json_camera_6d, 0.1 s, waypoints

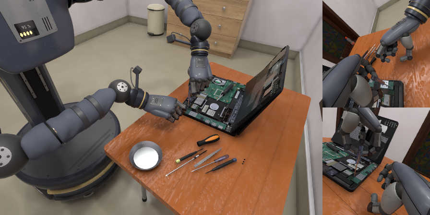R 52 24 654, 44 47 76, 88 -5 -47, 17, tips 17 24 106, 17 69 107, 7 43 74, -10 40 66, -21 39 60. L 111 -51 658, -6 76 65, -1 -65 76, 1, tips 17 -34 106, 19 -55 108, 7 -45 62, -10 -43 56, -22 -42 51. Camera 1003, 3 -74 -68
{"right": {"position": [0.052, 0.024, 0.654], "rotation": [0.188, -0.880, 0.437, 0.880, -0.047, -0.473], "gripper": 0.017, "thumb": [0.017, 0.024, 0.106], "index": [0.017, 0.069, 0.107], "middle": [0.007, 0.043, 0.074], "ring": [-0.010, 0.040, 0.066], "little": [-0.021, 0.039, 0.060]}, "left": {"position": [0.111, -0.051, 0.658], "rotation": [-0.998, -0.037, -0.046, -0.011, -0.649, 0.760], "gripper": 0.001, "thumb": [0.017, -0.034, 0.106], "index": [0.019, -0.055, 0.108], "middle": [0.007, -0.045, 0.062], "ring": [-0.010, -0.043, 0.056], "little": [-0.022, -0.042, 0.051]}}

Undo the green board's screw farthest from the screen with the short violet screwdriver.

{"right": {"position": [0.051, 0.024, 0.654], "rotation": [0.188, -0.880, 0.437, 0.880, -0.047, -0.473], "gripper": 0.018, "thumb": [0.017, 0.024, 0.106], "index": [0.017, 0.069, 0.107], "middle": [0.007, 0.044, 0.074], "ring": [-0.010, 0.041, 0.066], "little": [-0.022, 0.039, 0.060]}, "left": {"position": [0.112, -0.051, 0.658], "rotation": [-0.947, -0.257, 0.195, 0.315, -0.607, 0.730], "gripper": 0.000, "thumb": [0.019, -0.050, 0.098], "index": [0.022, -0.038, 0.096], "middle": [0.007, -0.045, 0.063], "ring": [-0.011, -0.042, 0.056], "little": [-0.022, -0.042, 0.050]}}
